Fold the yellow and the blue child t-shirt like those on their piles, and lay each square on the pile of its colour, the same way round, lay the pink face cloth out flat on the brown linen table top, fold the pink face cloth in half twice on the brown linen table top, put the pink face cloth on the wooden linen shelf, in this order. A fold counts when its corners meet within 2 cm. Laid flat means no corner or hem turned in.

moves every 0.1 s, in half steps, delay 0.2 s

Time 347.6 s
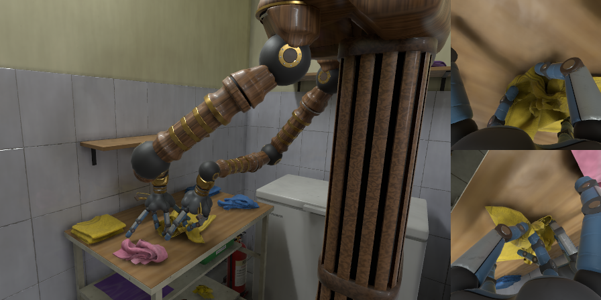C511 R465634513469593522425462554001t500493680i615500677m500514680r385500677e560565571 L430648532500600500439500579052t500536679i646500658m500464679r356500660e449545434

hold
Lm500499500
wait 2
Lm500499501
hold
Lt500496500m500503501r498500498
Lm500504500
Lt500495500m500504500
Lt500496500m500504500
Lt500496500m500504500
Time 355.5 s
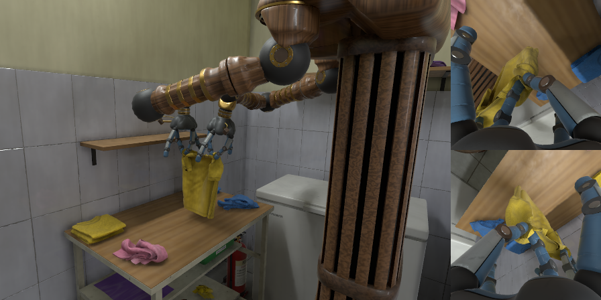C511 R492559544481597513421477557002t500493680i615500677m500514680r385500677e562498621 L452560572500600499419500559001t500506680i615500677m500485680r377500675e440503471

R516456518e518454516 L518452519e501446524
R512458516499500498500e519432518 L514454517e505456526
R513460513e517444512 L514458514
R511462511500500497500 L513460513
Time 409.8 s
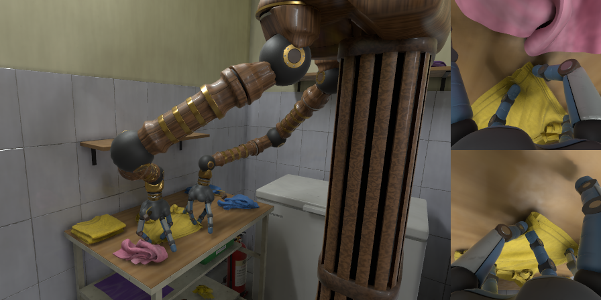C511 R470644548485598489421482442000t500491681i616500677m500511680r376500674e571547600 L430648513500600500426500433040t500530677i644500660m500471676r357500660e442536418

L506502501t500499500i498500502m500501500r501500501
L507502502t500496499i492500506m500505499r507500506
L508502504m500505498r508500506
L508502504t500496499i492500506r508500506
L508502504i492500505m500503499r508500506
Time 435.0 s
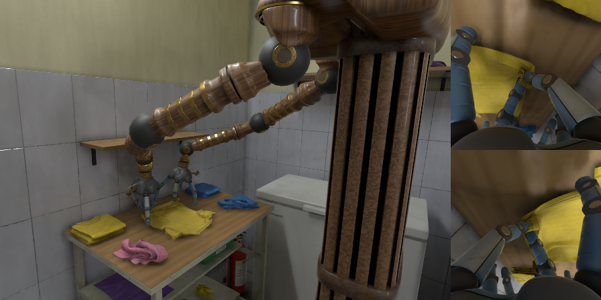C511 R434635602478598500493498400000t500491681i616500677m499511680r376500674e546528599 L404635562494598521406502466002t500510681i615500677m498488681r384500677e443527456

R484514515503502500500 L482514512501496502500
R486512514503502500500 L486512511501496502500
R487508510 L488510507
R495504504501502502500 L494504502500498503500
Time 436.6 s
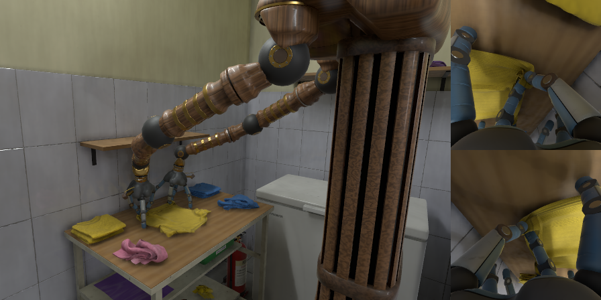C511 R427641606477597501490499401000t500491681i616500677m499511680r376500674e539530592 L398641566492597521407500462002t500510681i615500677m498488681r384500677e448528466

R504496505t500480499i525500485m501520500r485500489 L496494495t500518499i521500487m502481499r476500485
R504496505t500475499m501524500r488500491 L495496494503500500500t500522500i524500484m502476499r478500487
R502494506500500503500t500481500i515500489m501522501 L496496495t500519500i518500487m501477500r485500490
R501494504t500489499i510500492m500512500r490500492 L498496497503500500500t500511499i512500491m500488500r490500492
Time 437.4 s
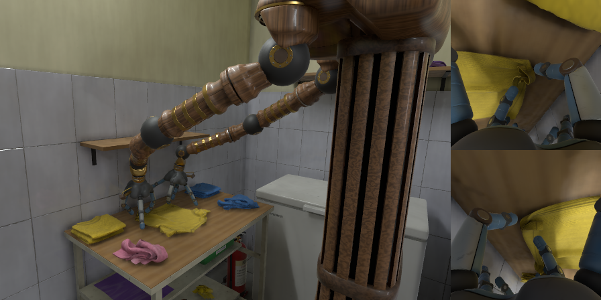C511 R427640609475597501490499401052t500464679i646500657m500536679r355500658e540530593 L395640566491597523407501462052t500535679i646500657m500464678r357500660e447528465

Lr498500498
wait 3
L503496498
L503494498
hold
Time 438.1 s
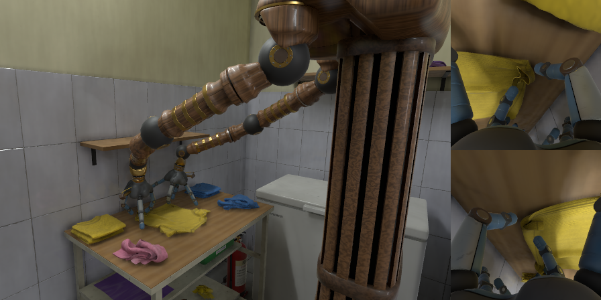C511 R427640609475597502490499401052t500464679i646500658m500536679r354500658e540530593 L395640566491597523407501462052t500535679i646500657m500464678r354500658e447528465

hold
hold
R512488503501504504500e507494512 L503488488504496502500
R522480505501508507500 L501480476507492505500
R530472509502512509500 L502472468508490507500
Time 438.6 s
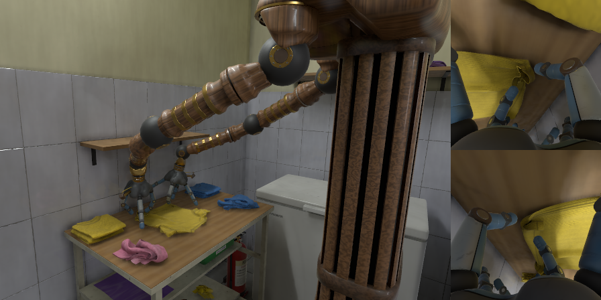C511 R427640609475597502490499401052t500464679i646500658m500536679r354500658e542529595 L395640566491597523407501462052t500535679i646500657m500464678r354500658e446528462

R533472507502514509500 L505472465509490505500
R539472507500514510500 L505472461508488504500
R543472506501514507500 L506474457507488502500
R550472509498514501500 L508472453502488499500
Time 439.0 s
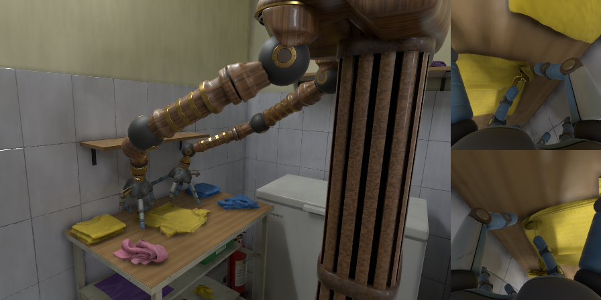C511 R433634611469595506480500402052t500464679i646500658m500536679r354500658e555528605 L395634559484595528411499455052t500535679i646500657m500464678r354500658e440528445

R555474508496514495500 L510472449495490497500
R561474506497514492500e534488524 L514474443493490495500
R567474503495514491500e535486525 L517476438492490493500
R571474503494514489500e540490522 L522476437492490493500
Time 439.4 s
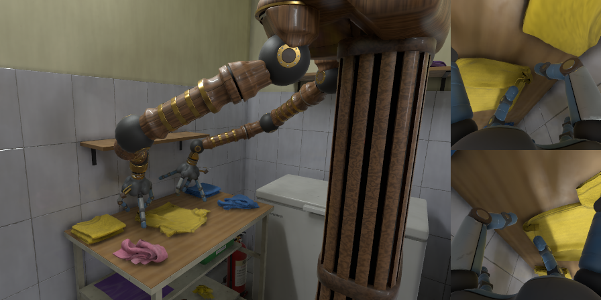C511 R444628613469595509469499405052t500464679i646500658m500536679r354500658e567527612 L397628548482595527415499447052t500535679i646500657m500464678r354500658e437526432

R574476500494516489500e541492519 L526476436491490492500
R574478497494516489500e539492517 L530478438491490492500
R573480496494514489500e538492516 L532480441491490492500
R570480495493512488500 L533480446488494492500
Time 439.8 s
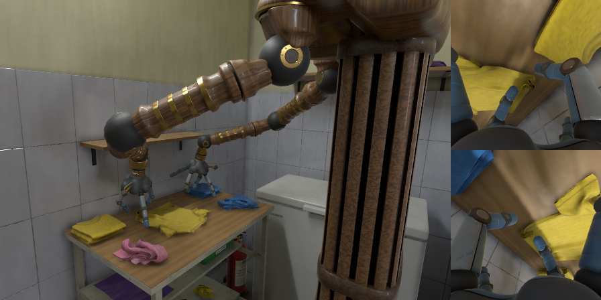C511 R460623614476597509458498409052t500464679i646500658m500536679r354500658e579525618 L402623534484597521420500440052t500535679i646500657m500464678r354500658e436524421

R569482494493510485500 L534482450487498490500
R565484492493508485500 L537484453487500490500
R564486490493508485500 L537486453489500489500
R561486490493508488500 L536486456490500490500
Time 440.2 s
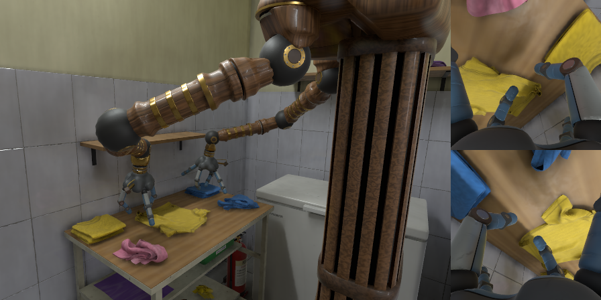C511 R475619613485599507450498414052t500464679i646500658m500536679r354500658e588523621 L409619522489599513422500437052t500535679i646500657m500464678r354500658e435521413

R557486488493506488500 L539486459490502490500
R554488488493506488500e513488507 L536488461491502492500
R550492489496506488500 L532490467491500492500
R543494489497504490500 L530494471491500492500
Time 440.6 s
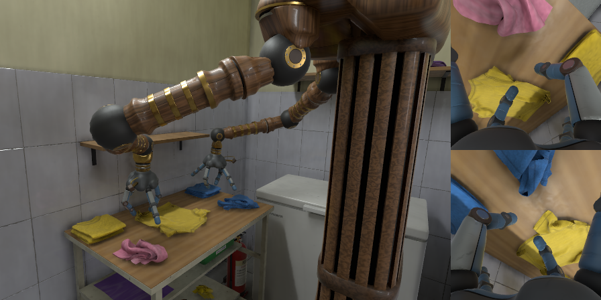C511 R488616610493600503445498417052t500464679i646500658m500536679r354500658e595522623 L418617513495600506422500437052t500535679i646500657m500464678r354500658e435519408

R535494493497504492500 L527494476492500493500
R520496497496502495500 L517496486
R508498497
hold
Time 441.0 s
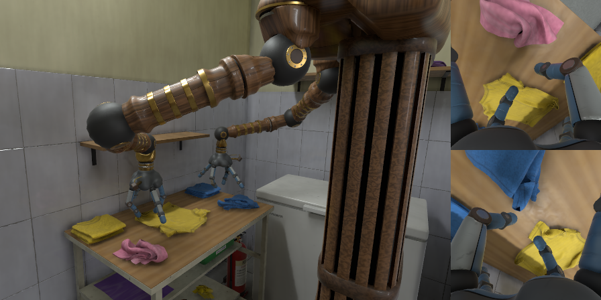C511 R497615609499600500441500419052t500464679i646500658m500536679r354500658e599521624 L424615507500600501422500437052t500535679i646500657m500464678r354500658e435518406

hold
hold
hold
L502498499
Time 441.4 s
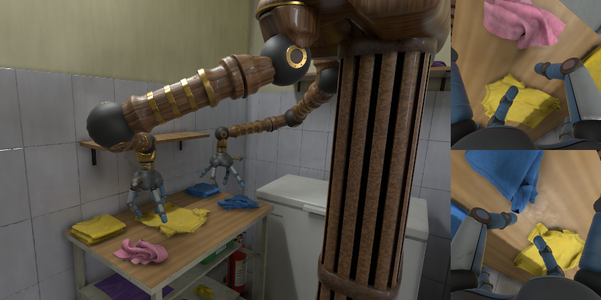C511 R497615609500600500442500419052t500464679i646500658m500536679r354500658e598521624 L424615507500600501422500437052t500535679i646500657m500464678r354500658e435518406

hold
L499500498
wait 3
L512500506500502500500t500499500
L521502514500504500500t500496499i497500503m500505499r503500502
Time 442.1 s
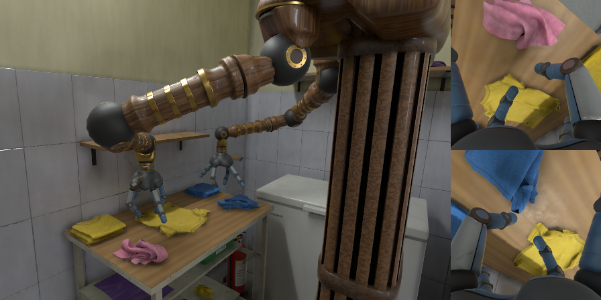C511 R497615609500600500442500419052t500464679i646500658m500536679r354500658e598521624 L423616507500600501422500437052t500535679i646500657m500464678r354500658e435518406

L526506520500504500500t500498500i499500500m500501500r500500499
L527508522498504501500t500499500m500502500r499500500
L531510524498504501500t500496499i498500502m500506498r502500502
L533512525500506500500t500499500i503500497m500501500r499500500
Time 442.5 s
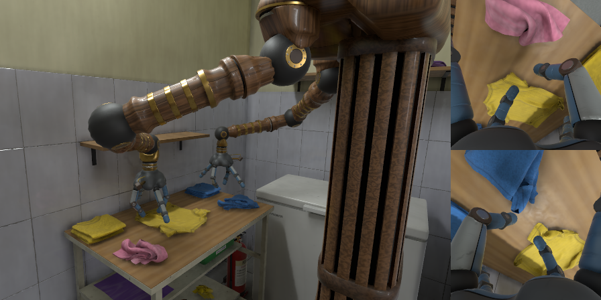C511 R497615609500600500442500419052t500464679i646500658m500536679r354500658e598521624 L428617511500600500421500439047t500533678i644500659m500466678r356500659e435520410

L533514525502506499500t500501501i503500497m500499501r499500499
L533516525500506500500t500503501i505500496r498500498
L531520524500506500500i503500497
L533522525501506502500i503500497
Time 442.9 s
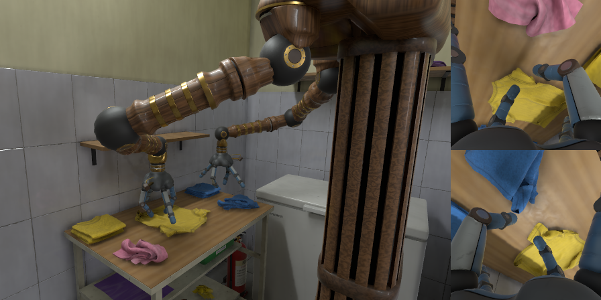C511 R497615609500600500442500419052t500464679i646500658m500536679r354500658e598521624 L434620516500600500418500442045t500532679i641500662m500467678r355500658e435522417

L531524524501506502500i505500496r497500497
L531526524500508500500i503500497r497500497
L527528522500508500500
L526528520500506500500i505500496r497500497
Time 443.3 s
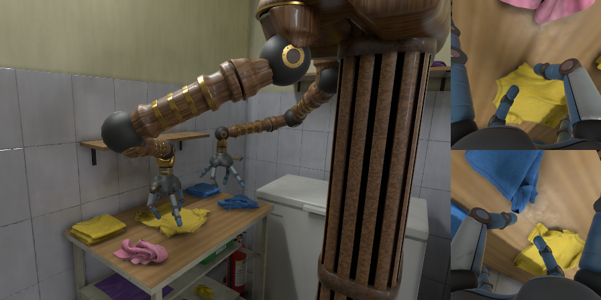C511 R497615609500600500442500419052t500464679i646500658m500536679r354500658e598521624 L441625522500600500416500446048t500534679i642500661m500466679r359500662e437526423

L524528517500506500500i505500496r497500497
L524528517501506502500r497500497
L521530514501504502500i503500497r497500497
L521534514r497500497
